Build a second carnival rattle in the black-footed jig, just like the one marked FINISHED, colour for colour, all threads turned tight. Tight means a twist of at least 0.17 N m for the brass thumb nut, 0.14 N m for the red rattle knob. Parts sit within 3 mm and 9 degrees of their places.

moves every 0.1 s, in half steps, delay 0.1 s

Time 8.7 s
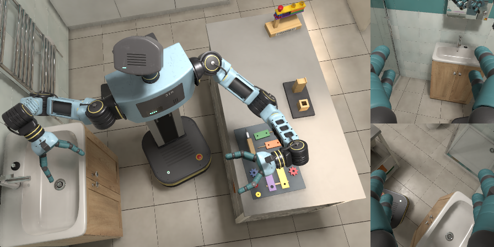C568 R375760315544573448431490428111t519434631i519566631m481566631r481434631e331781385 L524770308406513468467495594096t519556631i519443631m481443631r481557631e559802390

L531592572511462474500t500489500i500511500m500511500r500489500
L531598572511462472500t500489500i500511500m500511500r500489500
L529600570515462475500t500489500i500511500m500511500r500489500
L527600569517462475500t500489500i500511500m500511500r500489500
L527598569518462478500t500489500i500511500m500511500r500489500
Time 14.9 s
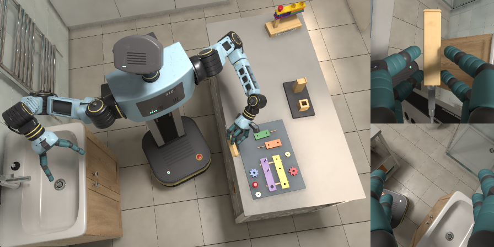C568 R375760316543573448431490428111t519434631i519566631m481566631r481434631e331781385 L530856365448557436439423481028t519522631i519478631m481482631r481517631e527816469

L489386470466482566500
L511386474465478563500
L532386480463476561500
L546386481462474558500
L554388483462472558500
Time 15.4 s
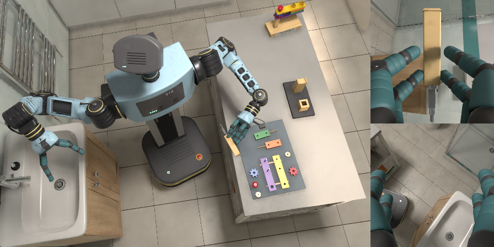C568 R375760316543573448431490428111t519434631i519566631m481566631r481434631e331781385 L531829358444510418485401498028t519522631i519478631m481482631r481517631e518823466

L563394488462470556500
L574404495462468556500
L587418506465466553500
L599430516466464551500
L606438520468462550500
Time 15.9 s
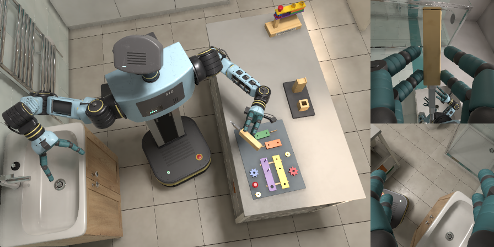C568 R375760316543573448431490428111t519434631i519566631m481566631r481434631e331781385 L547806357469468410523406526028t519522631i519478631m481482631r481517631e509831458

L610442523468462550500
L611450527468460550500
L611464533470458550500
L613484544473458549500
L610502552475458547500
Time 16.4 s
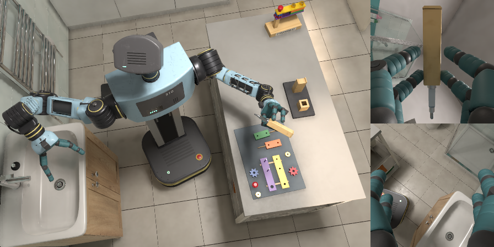C568 R375760316543573448431490428111t519434631i519566631m481566631r481434631e331781385 L572794363512444418542428555028t519522631i519478631m481482631r481517631e502836449

L611514558477458548500
L611518558479458548500
L608522560479458548500
L604530562479458548500
L592546566481458549500
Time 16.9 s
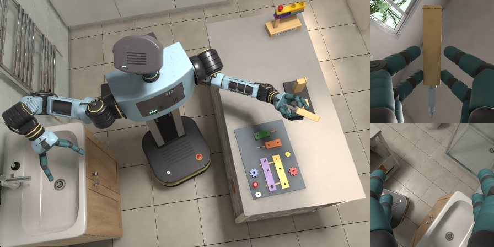C568 R375760316543573448431490428111t519434631i519566631m481566631r481434631e331781385 L598797376556444438542455579028t519522631i519478631m481482631r481517631e498840440

L581562569485460548500
L570576572487460548500
L566582573487460548500
L564582573487462550500
L562584570487462550500
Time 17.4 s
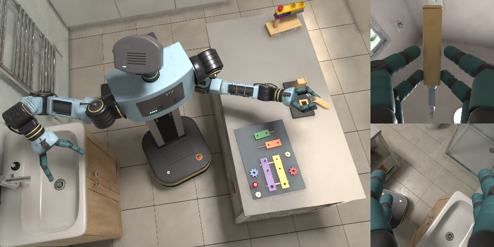C568 R375760316544573448431490428111t519434631i519566631m481566631r481434631e331781385 L616812393587465465528477593028t519522631i519478631m481482631r481517631e496841432

L550592569489464551500
L537598565489464551500
L517606562490468553500
L506610557490468553500e494502469
L498614555490470553500e496502470
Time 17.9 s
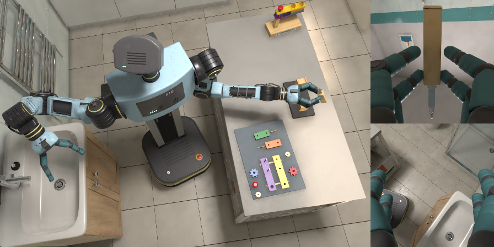C568 R375760316543573448431490428111t519434631i519566631m481566631r481434631e331781385 L625834409600500492508493599028t519522631i519478631m481482631r481517631e496842427

L496614553490470553500e506502470
L496614553490472553500e514502477
L497608549489474549500e524504479
L499588535493482533500e519502484
L500560516e511502488
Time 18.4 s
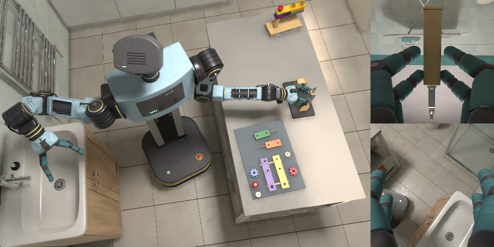C568 R375760316544573448431490428111t519434631i519566631m481566631r481434631e331781385 L625860421592538511488500599028t519522631i519478631m481482631r481517631e499843422

L498530506e503500495
hold
hold
L500502500
hold
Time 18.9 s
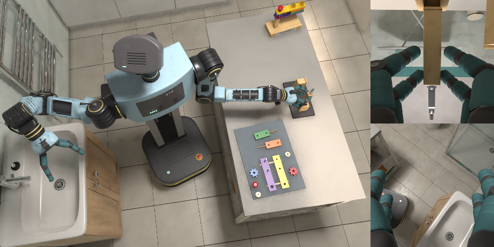C568 R375760316543573448431490428111t519434631i519566631m481566631r481434631e331781385 L624865422590542513486500599028t519522631i519478631m481482631r481517631e499843421

hold
L502504501
L504508501
L506512502499500498500
L504512501
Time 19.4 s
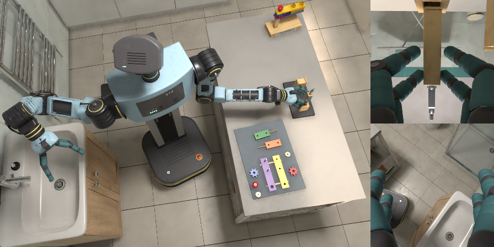C568 R375760316543573448431490428111t519434631i519566631m481566631r481434631e331781385 L625867422590542513486500599028t519522631i519478631m481482631r481517631e499843421

L502514501
L500514500
L500512500
L499514502
L499514502
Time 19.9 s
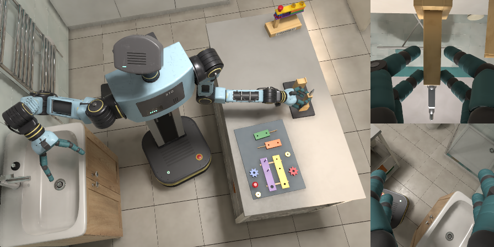C568 R375760316543573448431490428111t519434631i519566631m481566631r481434631e331781385 L625870422590541513486501599028t519522631i519478631m481482631r481517631e499843420

L500514500
L500512500
L500514500
L500514500
L502514501
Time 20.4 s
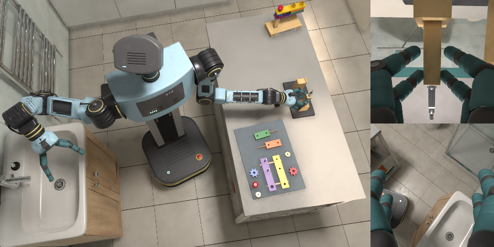C568 R375760316543573448431490428111t519434631i519566631m481566631r481434631e331781385 L625873422590541513486501599028t519522631i519478631m481482631r481517631e500843420

L500514500
L500512500
L500512500
L500512500
L500514500
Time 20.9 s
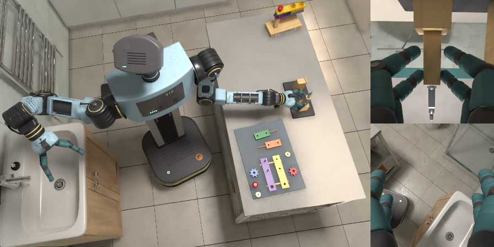C568 R375760316543573448431490428111t519434631i519566631m481566631r481434631e331781385 L625876422590541513486501599028t519522631i519478631m481482631r481517631e500843419

L500514500
L501514502
L499514502
L499514502
L500514500
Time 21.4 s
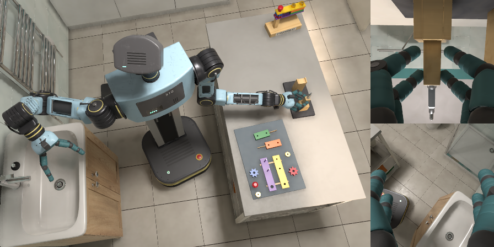C568 R375760316543573448431490428111t519434631i519566631m481566631r481434631e331781385 L625879422590541513486501599028t519522631i519478631m481482631r481517631e500843418

L500514500
L500512500
L500510500
hold
L502502501
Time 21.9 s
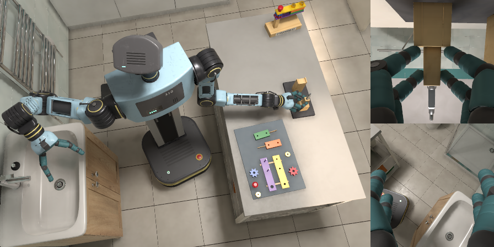C568 R375760316544573448431490428111t519434631i519566631m481566631r481434631e331781385 L625880422591541513486501599028t518522631i519478631m481482631r481517631e501843417

hold
L502502501500500500500
hold
hold
L502502501m500511496r500489496
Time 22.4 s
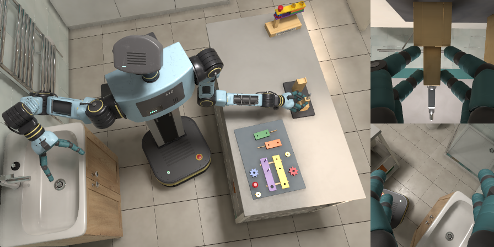C568 R375760316544573448431490428111t519434631i519566631m481566631r481434631e331781385 L625880422591541513486501599028t518522631i519478631m481482631r481518631e501843417

Lm500505499r500495499
L502500501t500501500i500499500m500499500r500501500
L500496500t500503500i500497500m500497500r500503500
L488486499t500505500i500495500m500495500r500505500
L474472495499502502500t500511500i500489500m500485500r500515500
L458454479500508506500t500508500i500492500m500487500r500513500
L449438460501518513500m500491500r500509500
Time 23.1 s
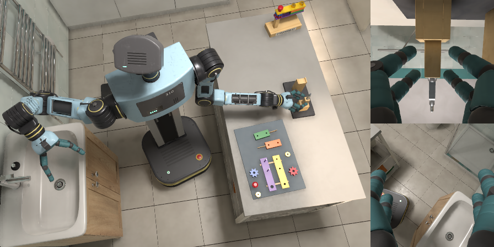C568 R376760316543573448431490428111t519434631i519566631m481566631r481434631e331781385 L621876421590542511488500599046t518532631i519469631m481470632r481530631e496842420

L447432434500530523500
L453434413500542531500
L455444397501548537500i500499500e528492574
L454452391504552540500e547494556
L453460386508556541500e565496538
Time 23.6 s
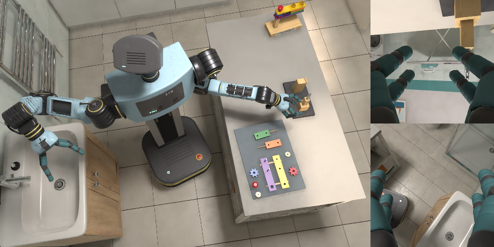C568 R375760316544573448431490428111t519434631i519566631m481566631r481434631e331781385 L609862401578562487516500599049t518533631i519467631m481467631r481533631e496841434

L454468384510558540500e581498521
L452480382515558539500e591500501
L452492382519556538500
L452502382521556539500
L454510383523556537500
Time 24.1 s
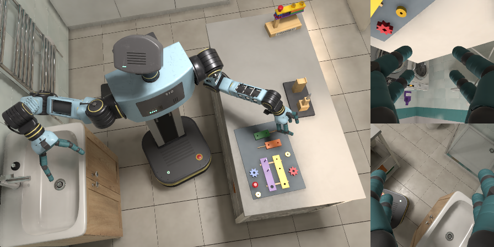C568 R375760316544573448431490428111t519434631i519566631m481566631r481434631e331781385 L597859374546583470556499583050t518533631i519467631m481467631r481533631e515841434

L454522384526556534500
L455532387530554528500e579482428
L455540389530552527500e567480416
L456546391531552525500e557476408
L458556394530550520500
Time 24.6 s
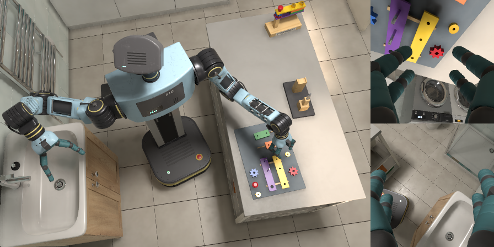C568 R375760316543573448431490428111t519434631i519566631m481566631r481434631e331781385 L586867349514597478585499553050t518533631i519467631m481467631r481533631e532837417

L459564398531548514500
L458570400530546512500
L462570409528542511500
L473558439519530507500
L487544470
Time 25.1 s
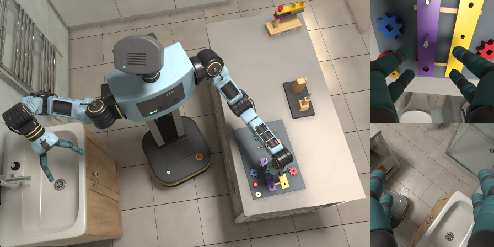C568 R376760315543573448431490429111t519434631i519566631m481566631r481434631e331781385 L577883328500600499598500522050t518533631i519467631m481467631r481533631e538828395

L496526493
hold
hold
L501500502500500500500
hold
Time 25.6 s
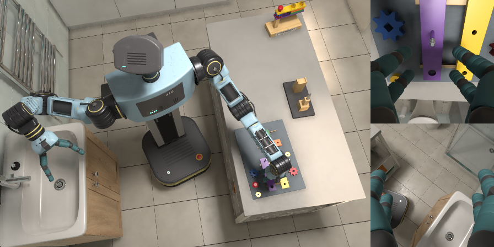C568 R375760316543573448431490428111t519434631i519566631m481566631r481434631e331781385 L576886327500600500598500520050t518533631i519467631m481467631r481533631e538827393

hold
L499518502
L499536504
L499550504
L499550502
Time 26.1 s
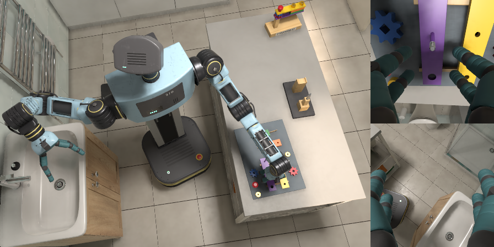C568 R375760316543573448431490428111t519434631i519566631m481566631r481434631e331781385 L576892327500600500598500520050t518533631i519467631m481467631r481533631e538827392

L499540502
L499524502
L501512502
hold
hold
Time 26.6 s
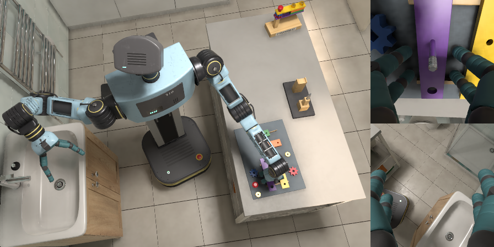C568 R375760316543573448431490428111t519434631i519566631m481566631r481434631e331781385 L576897327500600500598500520050t518533631i519467631m481467631r481533631e537827391

L499498502
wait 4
L501498504
hold
hold
hold
Lt500488500i500512500m500512500r500488500
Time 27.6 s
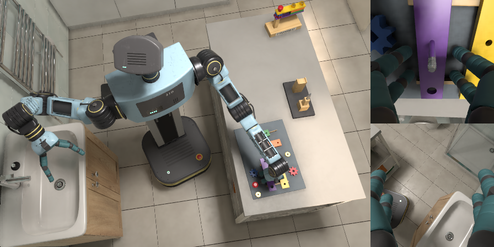C568 R375760315543573448431490428111t519434631i519566631m481566631r481434631e331781385 L576897327500600500598500520050t518533631i519467631m481467631r481533631e537827391

hold
Lt500489500i500512500m500513500r500488500
Lt500495498i500508498m500509497r500492498
Lt500486495i500521492m500521492r500480492
Lt500478491i500533485m500532485r500468485
L499488502t500478491i500533484m500533484r500467484
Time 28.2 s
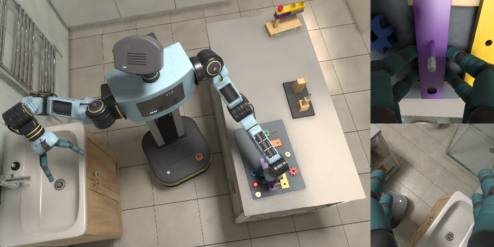C568 R375760315543573448431490428111t519434631i519566631m481566631r481434631e331781385 L576897327500600500598500520030t518523631i519476631m481476631r481523631e537827391

L501470504t500478491i500534484m500533484
L516450517t500478491i500534483
L540434535m500534483
L566428555
L581430569
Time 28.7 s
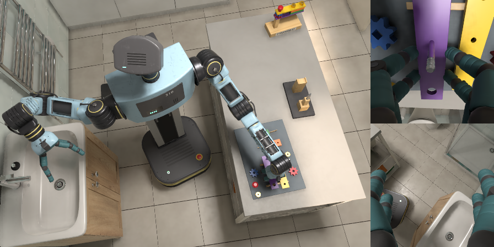C568 R375760315544573448431490428111t519434631i519566631m481566631r481434631e331781385 L581888331500600500598500520029t518522631i519477631m481477631r481522631e541827397

L587432577e540484537
L588434581
L585438584
L581440592
L576442596
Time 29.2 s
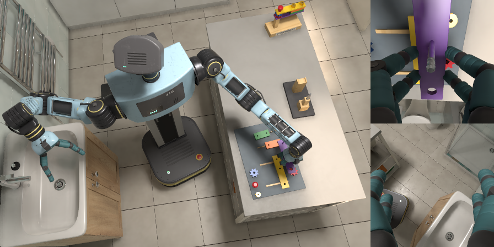C568 R376760316543573448431490428111t519434631i519566631m481566631r481434631e331781385 L600873348500600500598500520029t518522631i519477631m481477631r481522631e550823406

L573442600500502500500
L568446603
L563450607
L555454612
L550456617502502501500e516480556
